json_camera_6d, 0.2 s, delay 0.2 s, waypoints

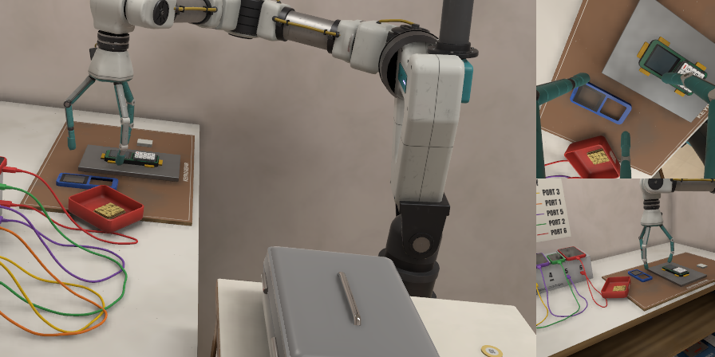R -325 -61 1482, -14 92 36, 99 10 14, 116, tips 0 -64 200, 56 33 200, -55 32 200. Base. Camera 597, 15 -92 -36
{"arm": {"position": [-0.325, -0.061, 1.482], "rotation": [-0.090, -0.372, 0.924, 0.985, 0.101, 0.136], "gripper": 0.116, "thumb": [0.000, -0.064, 0.200], "index": [0.056, 0.033, 0.200], "middle": [-0.055, 0.032, 0.200]}, "base": [0.000, 0.000, 0.000]}

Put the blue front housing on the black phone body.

{"arm": {"position": [-0.355, -0.053, 1.449], "rotation": [-0.097, -0.382, 0.919, 0.984, 0.102, 0.146], "gripper": 0.080, "thumb": [0.000, -0.046, 0.200], "index": [0.039, 0.023, 0.200], "middle": [-0.038, 0.022, 0.199]}, "base": [0.000, 0.000, 0.000]}
